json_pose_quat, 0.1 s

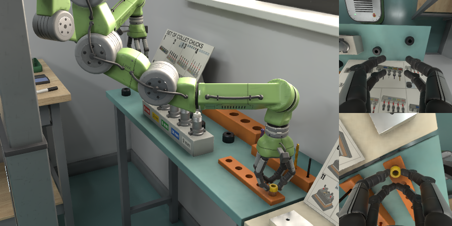R 468 -455 42, 0 0 -100, -92 38 0, 17, tips 18 -16 146, 18 17 146, -18 6 146, -18 -5 146. L 441 422 188, 1 0 -100, 0 100 0, 42, tips 18 29 146, 18 -29 147, -18 -29 146, -18 29 146. Base. Camera -199 -1179 655, 41 83 -39, 89 -45 -1
{"right": {"position": [0.468, -0.455, 0.042], "rotation": [0.000, -0.556, 0.831, -0.001], "gripper": 0.017, "thumb": [0.018, -0.016, 0.146], "index": [0.018, 0.017, 0.146], "middle": [-0.018, 0.006, 0.146], "ring": [-0.018, -0.005, 0.146]}, "left": {"position": [0.441, 0.422, 0.188], "rotation": [0.004, -0.002, 1.000, -0.001], "gripper": 0.042, "thumb": [0.018, 0.029, 0.146], "index": [0.018, -0.029, 0.147], "middle": [-0.018, -0.029, 0.146], "ring": [-0.018, 0.029, 0.146]}, "base": [0.000, 0.000, 0.000]}

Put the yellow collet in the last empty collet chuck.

{"right": {"position": [0.468, -0.453, 0.056], "rotation": [0.000, -0.556, 0.831, -0.002], "gripper": 0.003, "thumb": [0.018, -0.003, 0.141], "index": [0.018, -0.002, 0.138], "middle": [-0.018, -0.013, 0.136], "ring": [-0.018, 0.013, 0.136]}, "left": {"rotation": [0.004, -0.002, 1.000, -0.002], "thumb": [0.019, 0.030, 0.147], "middle": [-0.018, -0.028, 0.146]}}
